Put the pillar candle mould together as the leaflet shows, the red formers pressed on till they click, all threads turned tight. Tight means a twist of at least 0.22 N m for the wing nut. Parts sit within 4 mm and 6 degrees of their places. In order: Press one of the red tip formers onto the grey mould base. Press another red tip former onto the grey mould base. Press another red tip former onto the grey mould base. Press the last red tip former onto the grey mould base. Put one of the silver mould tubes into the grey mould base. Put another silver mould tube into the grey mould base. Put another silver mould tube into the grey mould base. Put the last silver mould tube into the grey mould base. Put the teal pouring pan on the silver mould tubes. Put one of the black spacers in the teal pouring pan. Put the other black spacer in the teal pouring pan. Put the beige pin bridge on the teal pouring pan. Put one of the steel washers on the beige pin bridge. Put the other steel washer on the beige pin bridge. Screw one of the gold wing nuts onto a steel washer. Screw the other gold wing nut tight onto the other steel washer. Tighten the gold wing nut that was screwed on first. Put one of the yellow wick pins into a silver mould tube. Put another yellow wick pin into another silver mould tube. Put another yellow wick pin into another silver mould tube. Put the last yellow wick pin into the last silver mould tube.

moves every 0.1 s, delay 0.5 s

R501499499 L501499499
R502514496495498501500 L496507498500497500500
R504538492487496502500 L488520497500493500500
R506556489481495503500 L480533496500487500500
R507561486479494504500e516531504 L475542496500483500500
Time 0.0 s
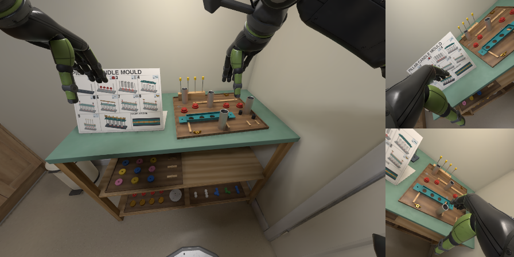C539 R529534341500600499496501600096t515488623i521606624m504606625r487607622l472604602e596516289 L440527322500600500505500400096t515512623i521394624m504394625r487393622l472396602e385515260 E497539

R507562482478494505500 L471548495500479500500
R506561478478494505500 L469551494500476501500
R506561475477495506500 L469552493500475501500e487522488
R506560472477496507500 L470550494501476500500e489521488
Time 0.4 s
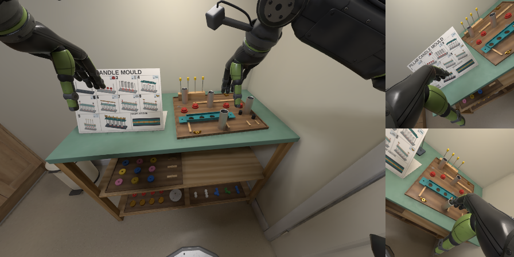C539 R530545338499599487492513599096t515488623i521606624m504606625r487607622l472604602e598520291 L437533322500600500512500401096t515512623i521394624m504394625r487393622l472396602e383518259 E497539

R506559469477497509500 L473544495501479500500e491519490
R505559467477498510500 L477539495500483501500
R505558467477500510500 L482531496499487501500
R504559467477502511500e513534487 L486525497500490500500
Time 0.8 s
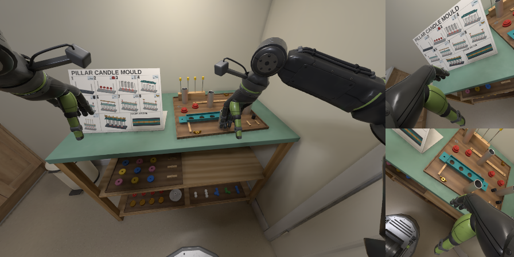C539 R532572329494589455482543588096t515488623i521606624m504606625r487607622l472604602e604535292 L424555320500600500543500410096t515512623i521394624m504394625r487393622l472396602e376528254 E497539

R504560470479505511500e511532486 L491515498500494500500
R503562473481507510500 L496506498
R504564477484510508500
R505567481487512506500
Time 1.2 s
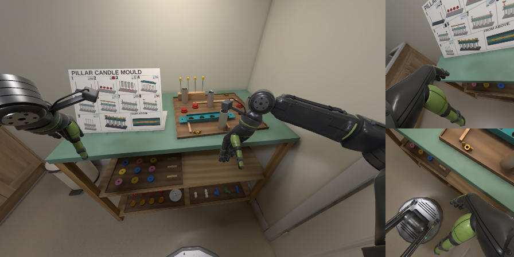C539 R534597314486567427471568568096t515488623i521606624m504606625r487607622l472604602e611551290 L413574318500600500567500426096t515512623i521394624m504394625r487393622l472396602e372536250 E497539

R506566486491513504500 L501499499
R508566490495513501500e498526490
R511565491498512498500e496523492
R513565492499511496500e495524491
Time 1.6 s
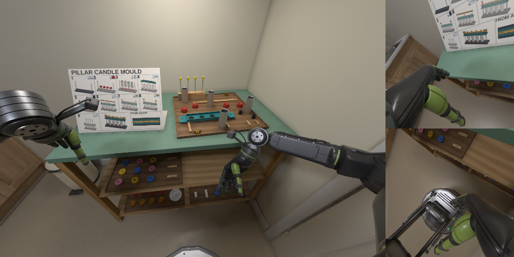C539 R535622301471539412464580547096t515488623i521606624m504606625r487607622l472604602e615565284 L409579317500600500572500431096t515512623i521394624m504394625r487393622l472396602e371540249 E497539

R514564491500510494500e494524492
R516563491502510493500e493523492
R519562489503508492500e492522492
R522561487504507490500e491522492
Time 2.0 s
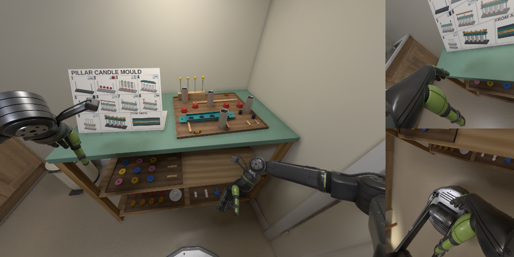C539 R537651296454526415469584543096t515488623i521606624m504606625r487607622l472604602e615579279 L409580317500600500572500431096t515512623i521394624m504394625r487393622l472396602e370540249 E497539

R523560485504505489500e490522492
R525559483504504489500e488523491
R526557480504503488500e487523491
R528554477504501487500e486522490
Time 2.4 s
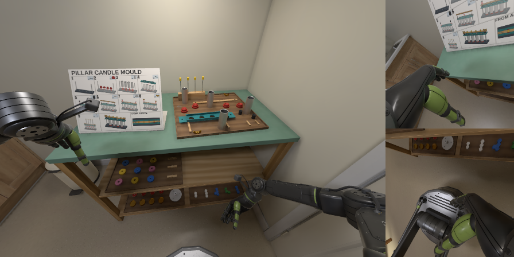C539 R543679292444531423482586547096t515488623i521606624m504606625r487607622l472604602e612590276 L409580317500600500572500431096t515512623i521394624m504394625r487393622l472396602e370540249 E497539

R529552474504500486500e485522490
R531550471504498486500e483522489
R530546469504497486500
R529540469503495487500
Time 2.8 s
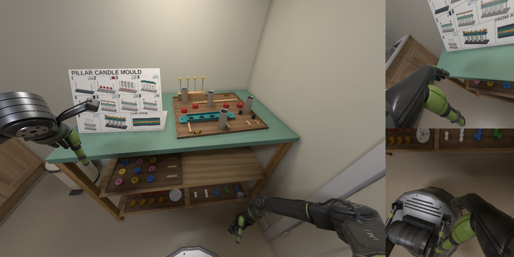C539 R553705285445543428499585552096t515488623i521606624m504606625r487607622l472604602e607600272 L409580317500600500572500431096t515512623i521394624m504394625r487393622l472396602e370540249 E497539

R526533471502495488500
R522526474502495490500
R518520478501495492500
R514515482501495494500
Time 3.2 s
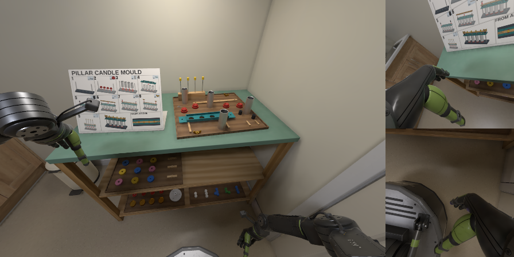C539 R566728274456556430514581557096t515488623i521606624m504606625r487607622l472604602e600610268 L409580317500600500572500431096t515512623i521394624m504394625r487393622l472396602e370540249 E497539

R511512484501496494500
R511511484500496494500
R508508488500497496500
R504504495
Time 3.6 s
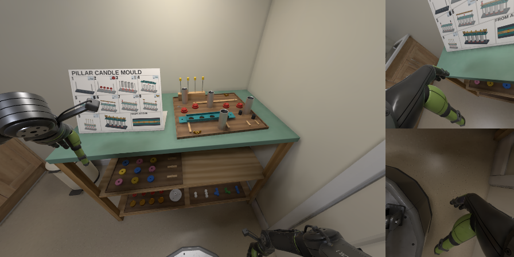C539 R577741262471564429522577560096t515488623i521606624m504606625r487607622l472604602e593618262 L409580317500600500572500431096t515512623i521394624m504394625r487393622l472396602e370540249 E497539

R501501499
hold
hold
hold
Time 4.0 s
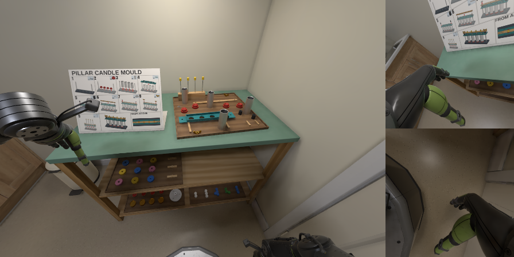C539 R582746255480566428524575562096t515488623i521606624m504606625r487607622l472604602e589622259 L409580317500600500572500431096t515512623i521394624m504394625r487393622l472396602e370540249 E497539

hold
R500499500
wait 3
R500498500 L500497500
R500494500e499494502 L500492500e500493500
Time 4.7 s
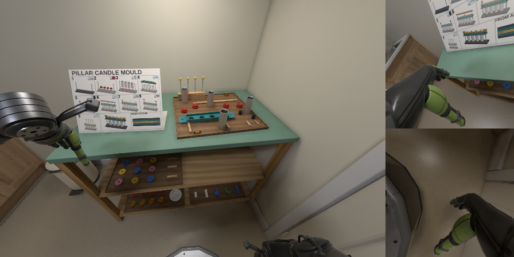C539 R583747254481567428525574562096t515488623i521606624m504606625r487607622l472604602e588623258 L409580317500600500572500431096t515512623i521394624m504394625r487393622l472396602e370540249 E497539

R500488500e497488501 L501487501e500487500
R500481501e498482500 L501482501e500481500
R500476500e503477502 L500477500e500479500
R500472500e508472506 L500472500e500477500
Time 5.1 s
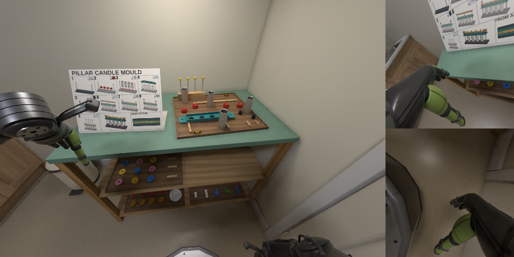C539 R583747254481567428525574562096t515488623i521606624m504606625r487607622l472604602e588623258 L409580317500600500572500431096t515512623i521394624m504394625r487393622l472396602e370540249 E497539

R500473500e507473505 L500473500e500477500
R500477499e502477501 L501477500e500478500
R500478500e500479499 L501479500e500479500
R500478500e500479499 L500478500e500478500
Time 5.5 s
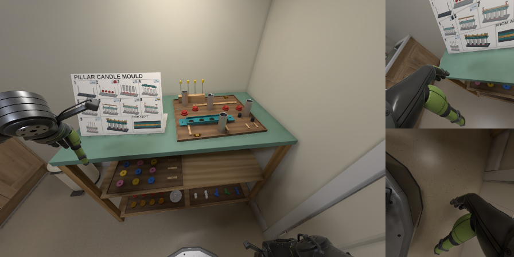C539 R583747254481567428525574562096t515488623i521606624m504606625r487607622l472604602e588624258 L409579317500600500572500431096t515512623i521394624m504394625r487393622l472396602e371541249 E497539

R500478500e500479500 L500477500e500478499
R500478499e500479501 L500478500e500479500
R500478500e500478501 L501478500e500479500
R500478500e500479500 L500478500e500479500
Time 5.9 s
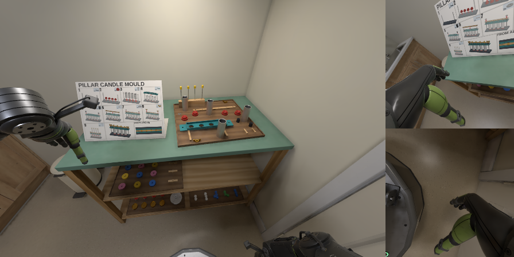C539 R583745254481567428525574562096t515488623i521606624m504606625r487607622l472604602e590622260 L409578317500600500572500431096t515512623i521394624m504394625r487393622l472396602e371540249 E497539

R500479500e499480499 L500479499e500479499
R500479500e500480499 L500479499e500479499
R500479500e500480500 L501478499e500480500
R500478500e500479500 L501478500e500480500
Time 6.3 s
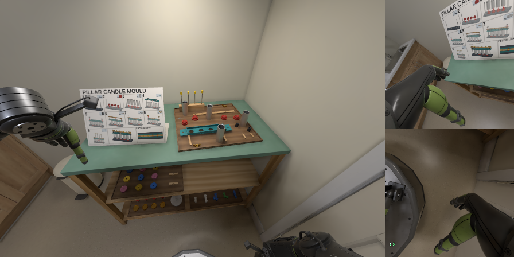C539 R583745254481567428525574562096t515488623i521606624m504606625r487607622l472604602e591622260 L409578317500600500572500430096t515512623i521394624m504394625r487393622l472396602e371540249 E497539

R500478500e499479500 L501479500e500479500
R500481499e495482497 L500481500e500479499
R500486499e489488493 L500485499e499481499
R500492499e492494495 L500492499e499490499
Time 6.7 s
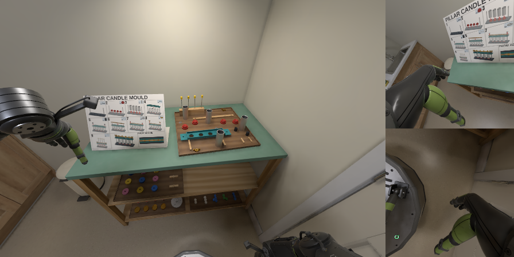C539 R583745254481567428525574562096t515488623i521606624m504606625r487607622l472604602e591622260 L409578317500600500572500431096t515512623i521394624m504394625r487393622l472396602e371540249 E497539

Re498498498
hold
hold
hold
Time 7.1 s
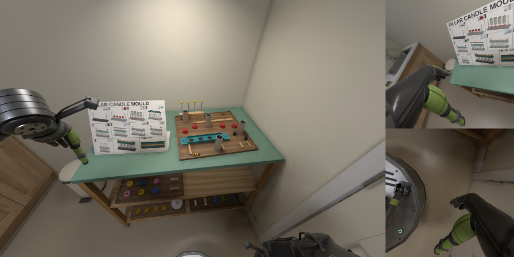C539 R583746254481567428525574562096t515488623i521606624m504606625r487607622l472604602e590622259 L409579317500600500572500431096t515512623i521394624m504394625r487393622l472396602e371540249 E497539

L501498499
B500501498
B499503494
B498507487
